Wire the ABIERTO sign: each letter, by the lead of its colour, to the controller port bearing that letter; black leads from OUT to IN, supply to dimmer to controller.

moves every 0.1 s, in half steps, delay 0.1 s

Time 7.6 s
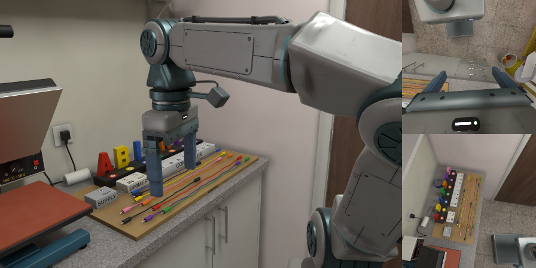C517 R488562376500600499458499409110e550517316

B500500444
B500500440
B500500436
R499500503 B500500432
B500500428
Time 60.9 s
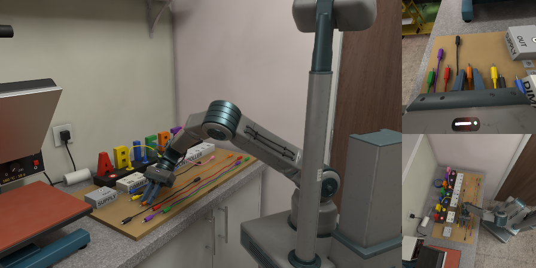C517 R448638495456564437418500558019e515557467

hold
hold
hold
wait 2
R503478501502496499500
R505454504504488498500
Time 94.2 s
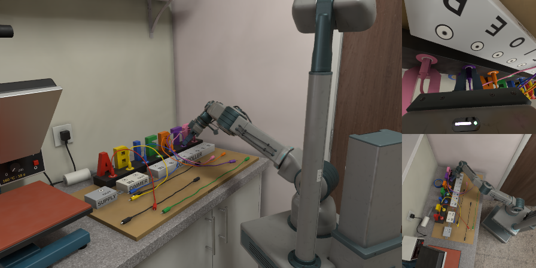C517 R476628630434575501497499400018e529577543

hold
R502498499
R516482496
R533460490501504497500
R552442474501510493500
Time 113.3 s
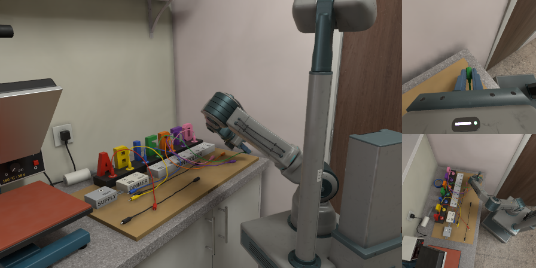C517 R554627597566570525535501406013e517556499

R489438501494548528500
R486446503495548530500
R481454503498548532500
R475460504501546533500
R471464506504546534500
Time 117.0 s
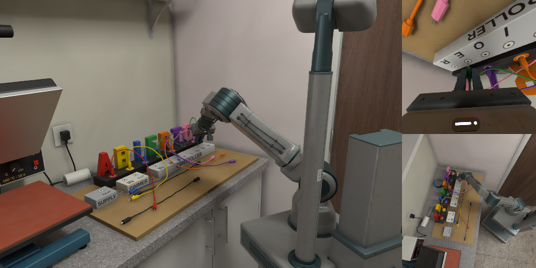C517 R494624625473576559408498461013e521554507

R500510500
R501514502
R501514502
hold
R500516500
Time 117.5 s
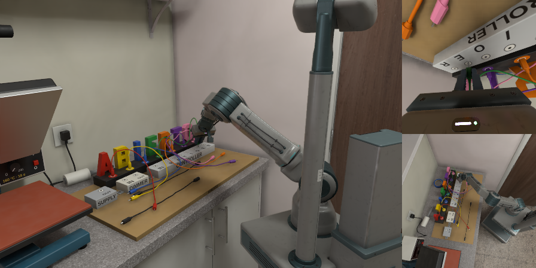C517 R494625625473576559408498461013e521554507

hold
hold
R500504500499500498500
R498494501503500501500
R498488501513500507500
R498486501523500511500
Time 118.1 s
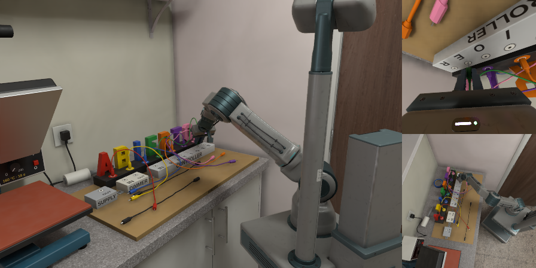C517 R494625625472574561408498461013e521554506

R500490500525500510500
R502500499521500510500
R504502500520500508500
R503500501520500508500
R497498499519500506500
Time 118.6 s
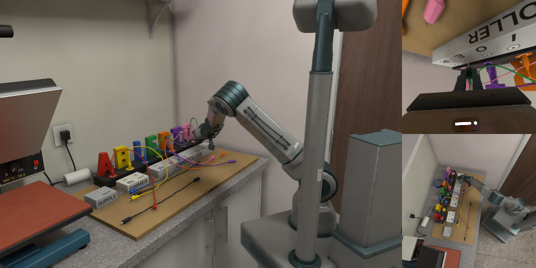C517 R495624625467558575408498461013e525548504

R498496501513500504500
R501496502506500504500
hold
hold
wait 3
R500504500
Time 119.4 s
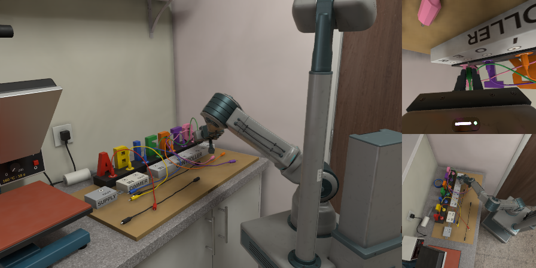C517 R494623625465551579408498461013e516557498

R500508500
R500510500502502499500
R500510500
R500512500500500500500
R502514499
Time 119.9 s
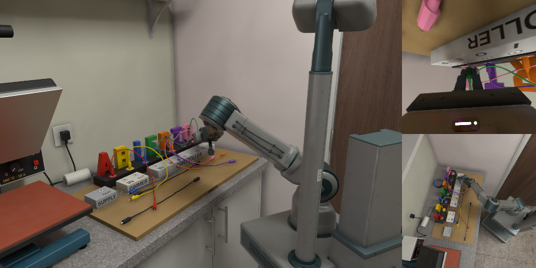C517 R494625625466550580408499461013e514559498

R500514500
hold
hold
hold
R500514500
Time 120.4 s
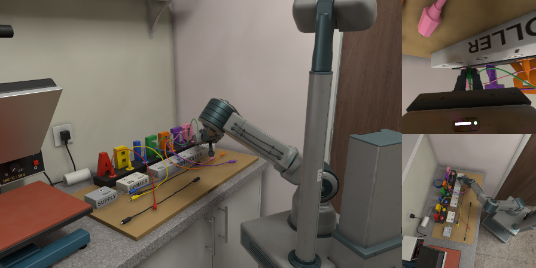C517 R495627625466550580408498461013e513561498

R500522500497500499500
R500528500496500497500
R500532500494500496500
R500534500
R499530498494500496500
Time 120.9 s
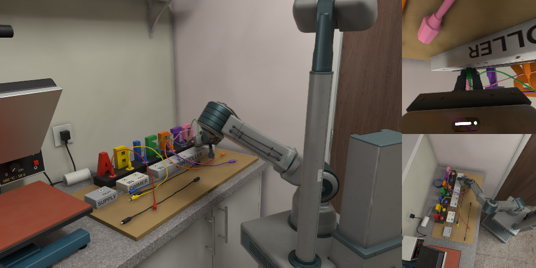C517 R495629625465549580408498461013e512564498

hold
hold
R500520500494500496500
R500510500
R500504500496500497500
R500498500e508490503
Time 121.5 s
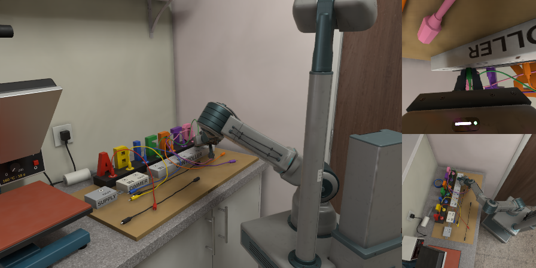C517 R495629625466550580408498461013e512564498

R500498500500500500500e506490504
Re504494503
hold
hold
R500498500500500500510
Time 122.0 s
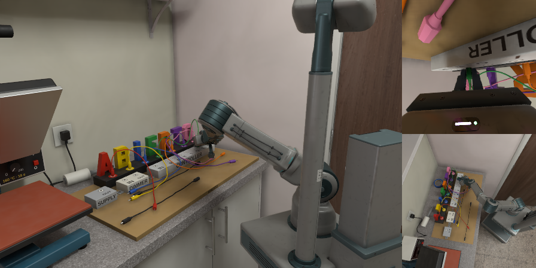C517 R495629625466550579408499461013e513562498

R500498500500500500508
R500498500
hold
R504494491
R511480474
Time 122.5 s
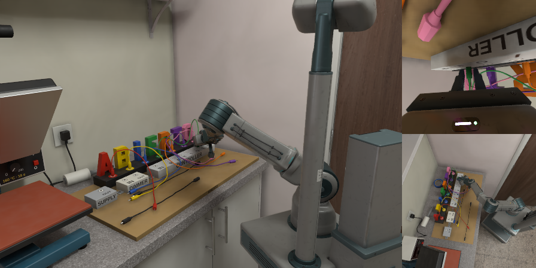C517 R494628625466550579408499461021e513562498

R521462453495496498500
R535446437488490495500e573398472
R541444439482484491500e608378488
R535452451478480489500e620390506
R528456463478478487500e596424507
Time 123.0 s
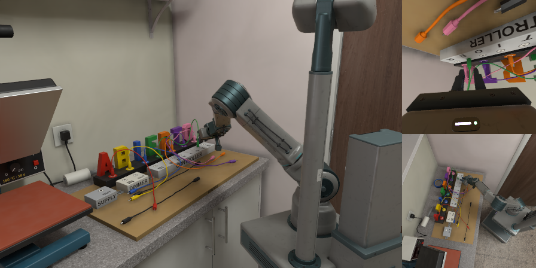C517 R500619614463555575410499457021e527543492

R528458468474474484500e557458502
R531464468469470478500e527482504
R533472472468468472500
R534476478468468469500
R530482480468466469500
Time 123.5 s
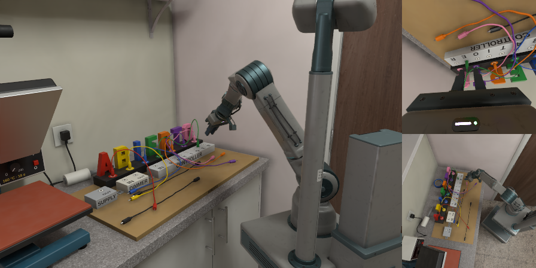C517 R509607603459579546425499434021e541532494

R528488481470466468500
R527492482474466466500
R525492483477466464503
R525496483478466462500
R523500484480466461500
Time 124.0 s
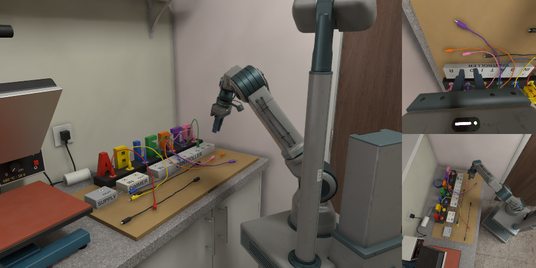C517 R516603598477597513449500414024e538537503

R521502485483466462500
R522504486486466460500
R522510486488466459500
R520514487493466459500
R519518488494466458500
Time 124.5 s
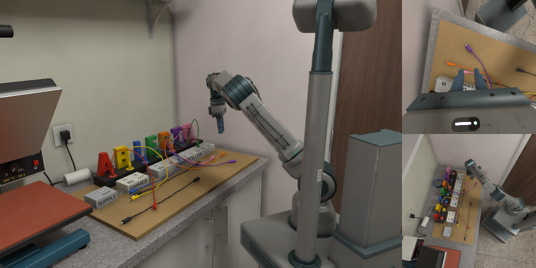C517 R523604594514599497479499402024e530545509

R518520486496466457503
R516530487501466457500
R517536489503466458500
R515544490506468459500
R512556492507468461500
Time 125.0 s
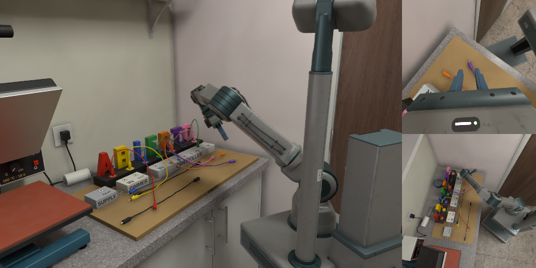C517 R528612591551586506512500401027e520553502

R507562492508472467500
R505560493507478474500
R503552496506484481500
R502542499505490488500
R500526500
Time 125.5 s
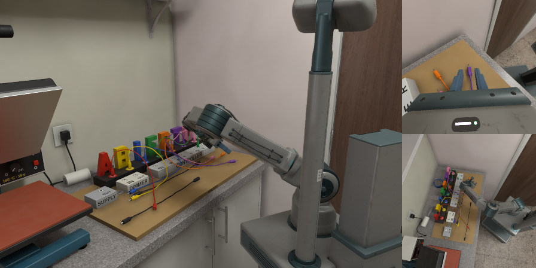C517 R530627589569568525534499406027e509565491

R500510500502498499500
hold
hold
hold
R516508505500496500493
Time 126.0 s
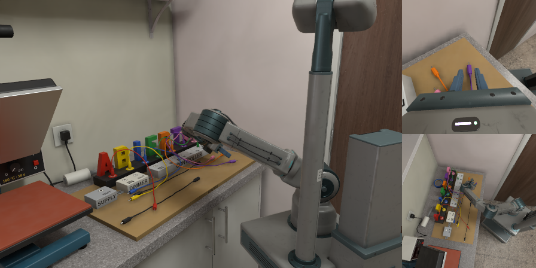C517 R530630589570565528536500407027e508568490

R529516508500494500500
R527526509
R520532508500496500500
R512530505
R505522502
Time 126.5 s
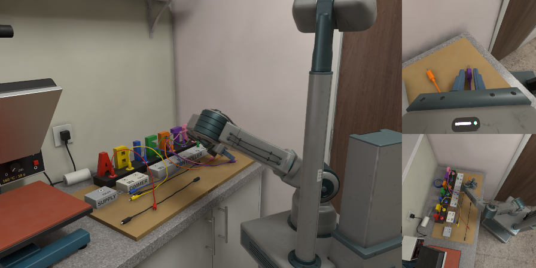C517 R535636591569565530540500408020e508568491

R500514500
R500506500
hold
R500500500500500500480
hold
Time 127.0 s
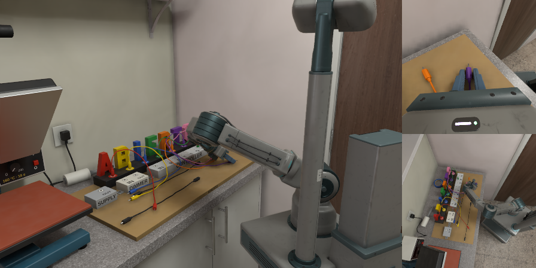C517 R536639591569565531540500408020e507570491

hold
hold
hold
hold
R500476500498502501500
R499448498496506506500
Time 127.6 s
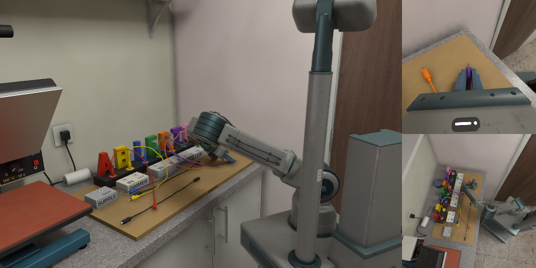C517 R536639591569565530540500408013e507570491

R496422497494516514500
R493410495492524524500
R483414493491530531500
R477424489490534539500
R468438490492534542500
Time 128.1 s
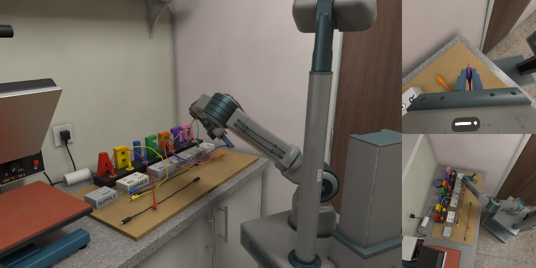C517 R532617589559580513521500402013e516556496

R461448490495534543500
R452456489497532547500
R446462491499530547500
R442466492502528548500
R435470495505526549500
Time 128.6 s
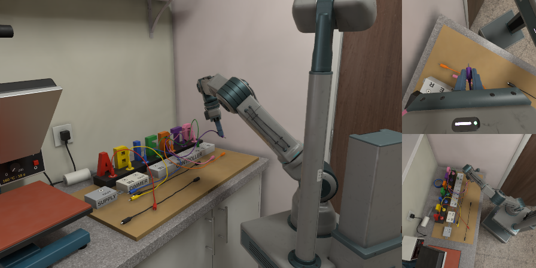C517 R520604587522598498491500400013e527545502

R431472497509524549500
R426474500511524548500
R420474505511522548500
R414476512512520546500
R408476522516520544500
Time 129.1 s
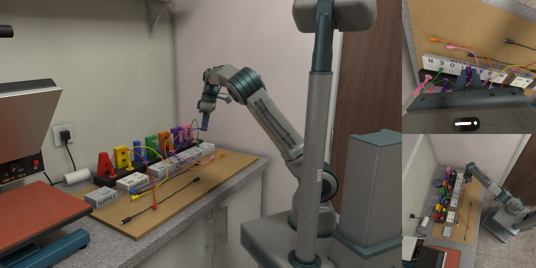C517 R500596587477597506469499405013e535537499

R404476531516518541500
R398476543516514537500
R398484550515510535500e484518522
R402506554515508529500e477528530
R415530550512506523500
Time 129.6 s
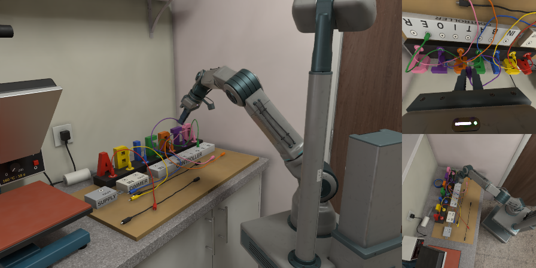C517 R473591597448582523457498410013e534539499

R448572531507504514500
R488604508
R519606488503500501500
R529590478
R532568475
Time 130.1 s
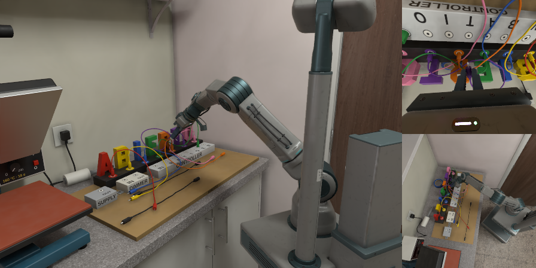C517 R466612601441576529454498411013e528545504

R529550478
R523534484
R517522489
R510512493
hold
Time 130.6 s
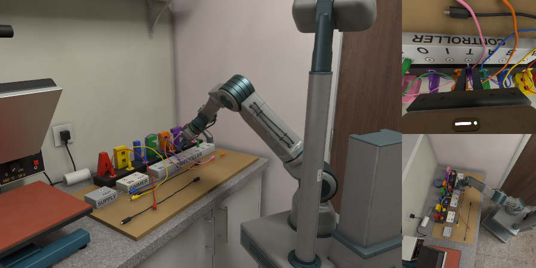C517 R472623596442576529454499411013e529543502

hold
hold
hold
R504474500499498498500
R511448499499496498500
R532432497496486493500
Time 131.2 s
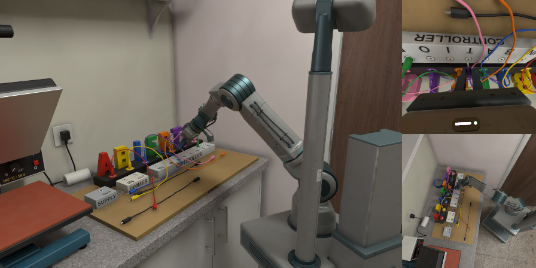C517 R473620596442577528455499411013e530543501

R555434494494476488500
R576454495493470481500
R589482490494466479500
R591506489494462476500
R592520491496462475500
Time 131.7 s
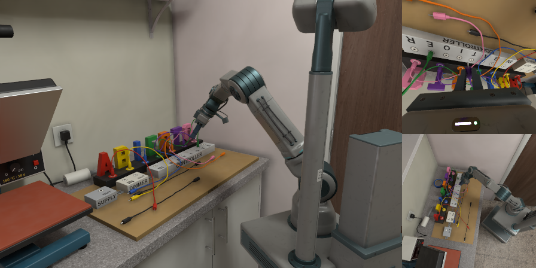C517 R491608594449585511479499402013e537537503

R590530492497462477500
R588538491500464478500
R584546493500466478500
R581552492502466477500
R578560494503468479500
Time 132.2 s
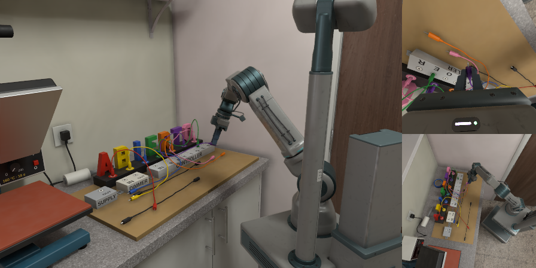C517 R514618592467594496513500401013e540538510

R573562494504470482500
R562566493505474484500
R549566495504480487500
R530554498503488492500e494512514
R515540499503494496510e497508511
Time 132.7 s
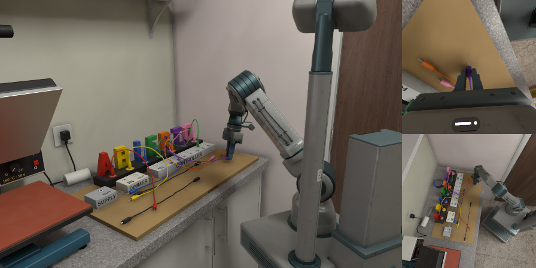C517 R531635590483598493536500407013e537541514

R504520500502498499506e498504505
hold
R500500500
R500498500501500497500
R500488500504500491500
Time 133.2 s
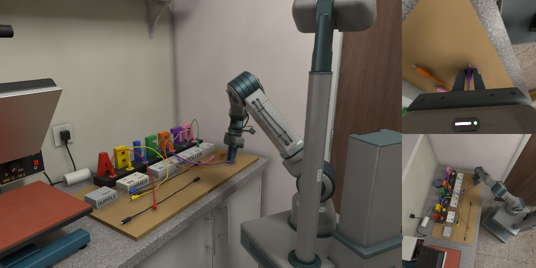C517 R532639590484598494538500407019e537542515

R497476499507500483500
R494474496511500469503
R494480496515500459500
R492484497519500454500
R494486496520500452500
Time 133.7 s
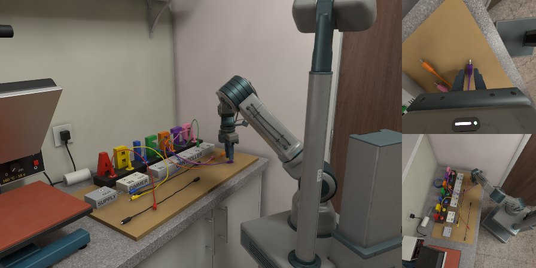C517 R531634590510599504538500407022e530545506

R494488496520500452500
R492490497520500452503
R492490497520500452500
R492492497518500452500
R494494496516500461500
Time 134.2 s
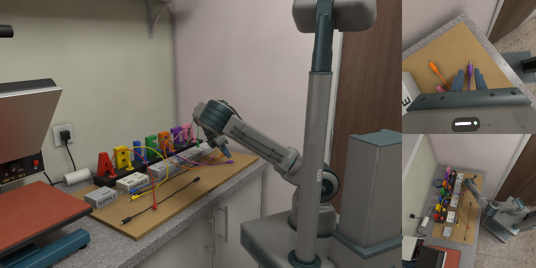C517 R529631589552583521538500407025e512561492

R495496498513500469500
R499498498511500477500
R497500499507500483500
hold
R500500500501500497500
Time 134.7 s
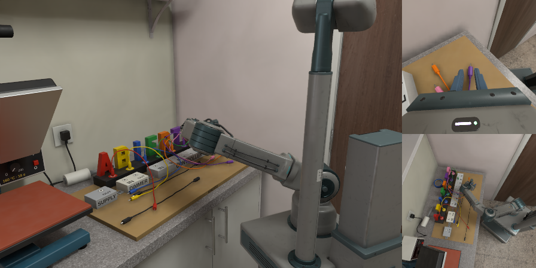C517 R528631588570566529538500407025e504576486

hold
hold
hold
R513508504500510500495
R523518506500520500500
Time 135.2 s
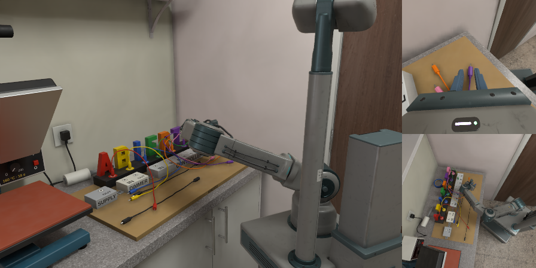C517 R528631588570565529538500407025e503577486

R522530509498518501500
R516534505
R509528500500504500500
R504520500
R501514502
